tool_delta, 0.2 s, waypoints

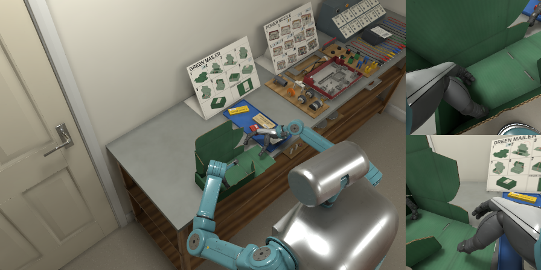R 245 1290 1006, -53 69 -49, -68 0 74, 77, tips 15 1 125, 21 94 125, 4 93 125. L 87 1303 814, 44 90 -9, 61 -37 -70, 71, tips 15 -3 124, 21 -90 126, 4 -88 124. Base. Camera 1336, 0 76 64, 100 0 0

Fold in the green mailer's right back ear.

R515509518508500493511t500494500i500505500m500506500 L496496512497501499520t500503500i500500500m499465496 B500500500
